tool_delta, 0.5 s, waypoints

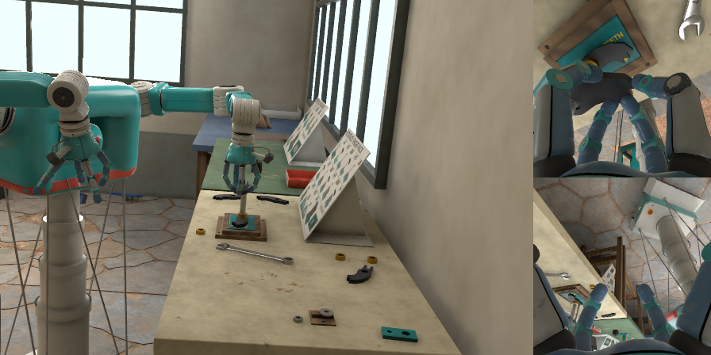R -362 343 1238, 8 96 27, -52 -19 83, 118, tips 0 -98 106, 99 0 106, 0 33 123, -33 0 124. L -48 416 1579, -3 100 5, 23 5 -97, 23, tips 0 22 122, 34 0 122, 0 -15 124, -8 0 120. Base. Camera 549, 2 23 97, 100 -8 0

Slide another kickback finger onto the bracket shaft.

R500500500t500500500i501500499m500500501r500500500 L501503555500500500485t501481490i469497487m505534474r514497492 B500500500
